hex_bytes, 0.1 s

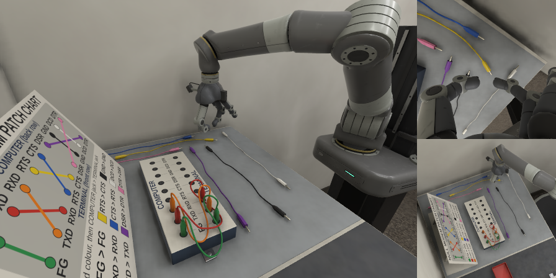R 14 327 726, 4 100 5, 60 -6 80, 25, tips 0 -25 158, 30 125 157, 0 23 160, -30 125 157. Base. Camera 1213, 1 46 89, 100 -1 0

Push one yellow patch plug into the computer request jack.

82F7F88818008017E4D59800800800800800800800800800800800800800800800
